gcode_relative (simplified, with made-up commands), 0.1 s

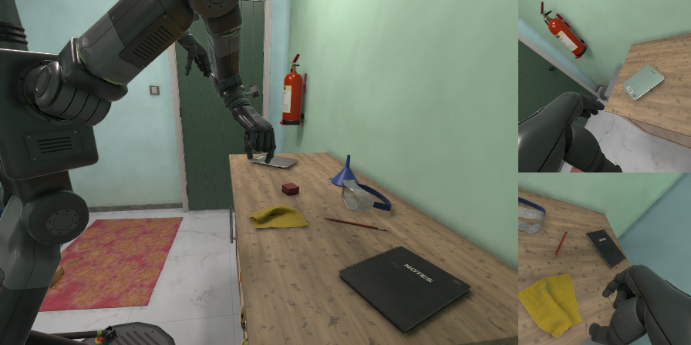R 345 -428 1096, 0 0 -100, -9 -100 0, 28, tips 15 17 124, 15 77 125, 6 43 74, -10 40 66, -21 39 60. L 531 -20 1327, 0 0 -100, -100 0 0, 96, tips 15 12 123, 21 -106 124, 4 -106 125, -13 -107 122, -28 -104 102. Camera -210 -790 1274, 79 52 -32, 55 -84 2

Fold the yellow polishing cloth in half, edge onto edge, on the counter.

T1 G91 G1 X1.7 Y-1.2 Z-9.9 A0.0 B-0.1 C-3.8 S28.2
